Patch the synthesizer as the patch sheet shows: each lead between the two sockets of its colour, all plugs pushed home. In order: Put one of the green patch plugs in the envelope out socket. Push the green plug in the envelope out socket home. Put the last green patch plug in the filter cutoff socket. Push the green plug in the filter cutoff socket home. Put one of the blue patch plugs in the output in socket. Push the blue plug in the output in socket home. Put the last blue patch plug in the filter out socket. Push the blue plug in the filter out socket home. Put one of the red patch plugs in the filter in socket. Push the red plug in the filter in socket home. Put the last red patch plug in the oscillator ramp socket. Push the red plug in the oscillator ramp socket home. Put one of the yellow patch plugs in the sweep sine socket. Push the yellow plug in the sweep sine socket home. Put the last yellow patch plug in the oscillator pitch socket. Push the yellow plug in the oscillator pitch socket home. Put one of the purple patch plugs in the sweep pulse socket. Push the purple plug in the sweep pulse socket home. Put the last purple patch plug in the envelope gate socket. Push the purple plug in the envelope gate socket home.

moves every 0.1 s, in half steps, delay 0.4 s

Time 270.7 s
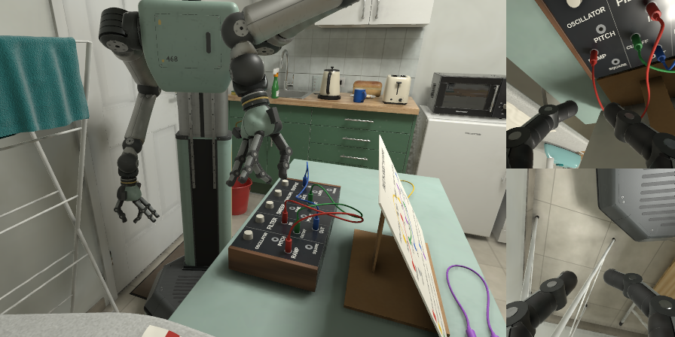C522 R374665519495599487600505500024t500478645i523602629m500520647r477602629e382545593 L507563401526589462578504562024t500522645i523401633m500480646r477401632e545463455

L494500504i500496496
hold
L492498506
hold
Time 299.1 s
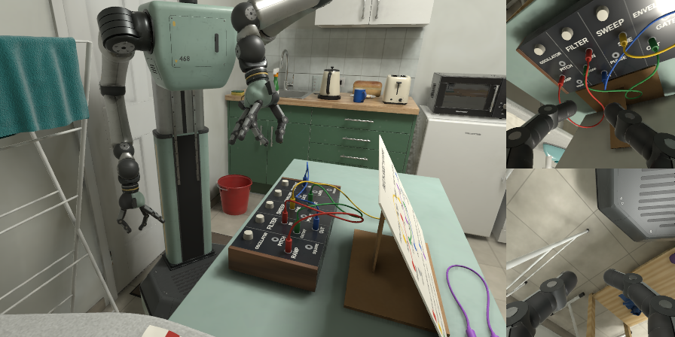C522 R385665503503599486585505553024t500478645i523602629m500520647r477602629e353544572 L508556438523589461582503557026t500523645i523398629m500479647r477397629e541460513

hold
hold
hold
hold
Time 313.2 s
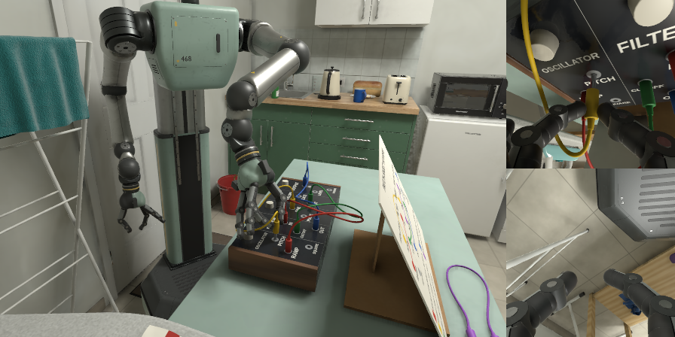C522 R385665503503599486585505553024t500478645i523602629m500520647r477602629e353544573 L508595402538579451578502563010t500516645i523417643m500488647r477417643e523507496

L499494508512500513500i500488493m500495500r500488493
L497498509t500503500i500487491r500487491
Lt500499500i500488491r500488491
Lt500499500i500491493r500491493
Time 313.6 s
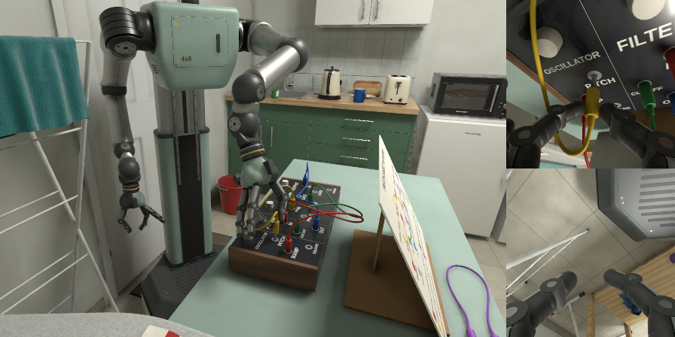C522 R385665503503599486585505553024t500478645i523602629m500520647r477602629e353544573 L509594402529587460578502563014t500518645i523417643m500486647r477417643e521506496

Li500493495r500493495
Li500496497r500496497
L492502512
hold
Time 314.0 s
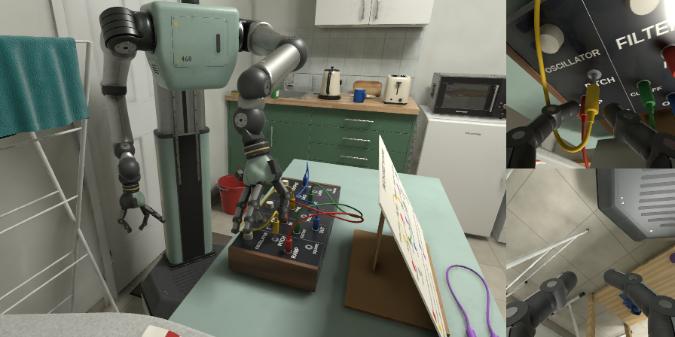C522 R385665503503599486585505553024t500478645i523602629m500520647r477602629e353544573 L509593401526589463577503563021t500521645i523403634m500482647r477403634e521505495

hold
L494502511
hold
hold
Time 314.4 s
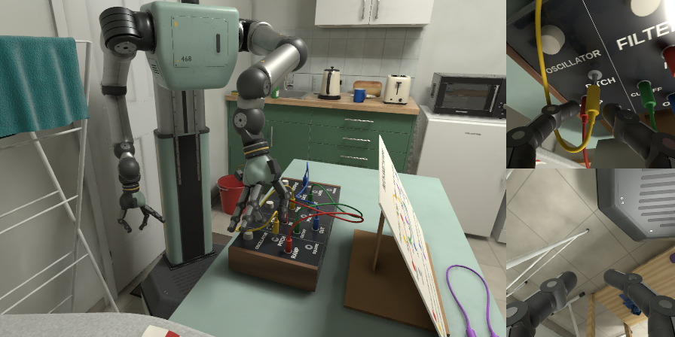C522 R385665503503599486585505553024t500478645i523602629m500520647r477602629e353544573 L509593401526589463577503563021t500521645i523398629m500482647r477398629e521505495

L495500509t500497500m500505500
Lt500495500m500506500
hold
Lt500495500m500506499
Lt500495500m500506499
Lt500499500m500503499
Lt500488495i500501501m500519491r500502501
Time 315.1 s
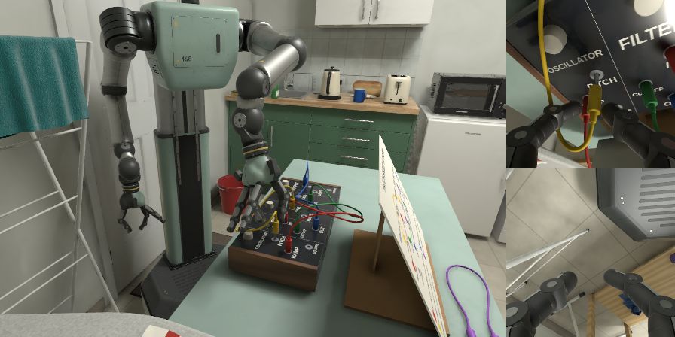C522 R385665503503599486585505553024t500478645i523602629m500520647r477602629e353544573 L508593401526589463577503563016t500519645i523398630m500485647r477398629e520505495

Lt500477488i500504504m500534479r500504504
Lt500470482i500507506m500543468r500506505
Li500507506r500506505
L494500513t500471483i500507505m500542469r500506505
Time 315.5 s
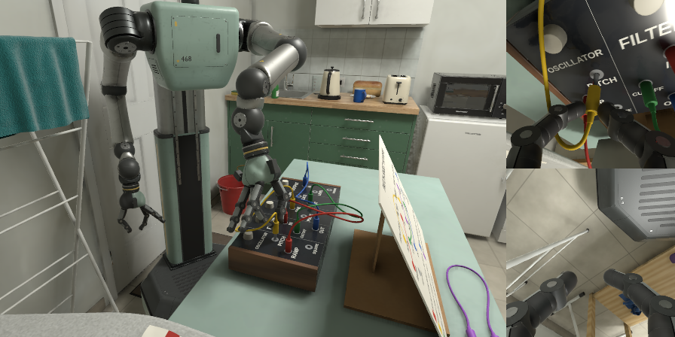C522 R385665503503599486585505553024t500478645i523602629m500520647r477602629e353544573 L509593401526589463577503563010t500516645i523398630m500488647r477398629e520505495

Li500507505r500506505
Lr500507505
Lt500482491i500501501m500528484r500503502
L494504511t500497499i500498498m500505498r500497498
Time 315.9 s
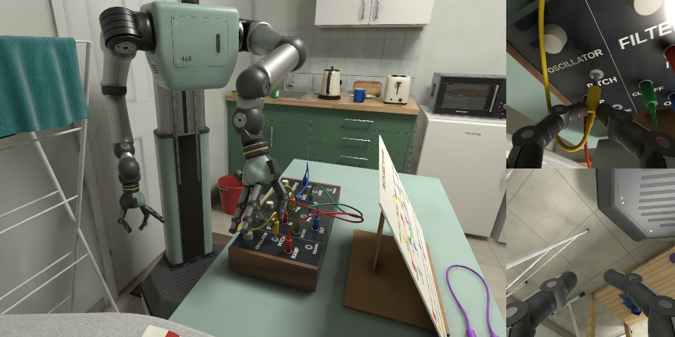C522 R385665503503599486585505553024t500478645i523602629m500520647r477602629e353544573 L509593401526589463577503563006t500514644i523403634m500490646r477403634e520505495

Lt500501500i500497498m500500501
Lm500499500r500496497
Lt500501500
L495500509m500500499
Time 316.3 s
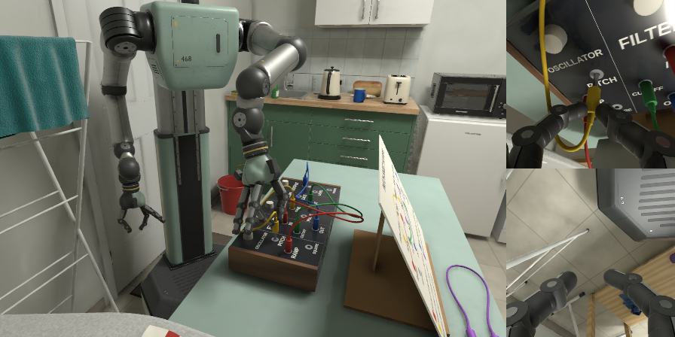C522 R385665503503599486585505553024t500478645i523602629m500520647r477602629e353544573 L508593401526589463577503563006t500514644i523409639m500490646r477410639e520505495

L495498507502502501500t500503499m500498499
hold
Lt500503499
Lt500501500i500498498m500498500r500498499
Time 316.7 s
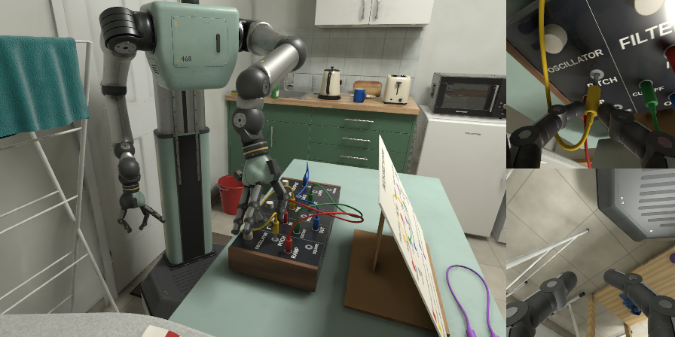C522 R385665503503599486585505553024t500478645i523602629m500520647r477602629e353544573 L509593401526589463577503563011t500516644i523407637m500487647r477406636e520505495

Li500495496m500498501r500496497
Lt500503501i500493494m500499500r500493494
Lt500499501i500491492m500503500
L491504514t500498501m500505500
